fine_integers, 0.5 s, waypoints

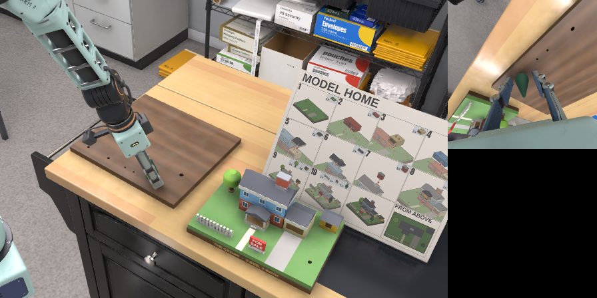R 440 70 45, 31 -5 -95, 17 99 1, 53. Base. Camera 53 -676 865, 47 58 -66, 81 -59 6
44047,7017,4520,2394,28085,-267,5302,0,0,0

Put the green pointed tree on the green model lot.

44050,7012,4545,2397,28082,-272,2176,-1,-5,0
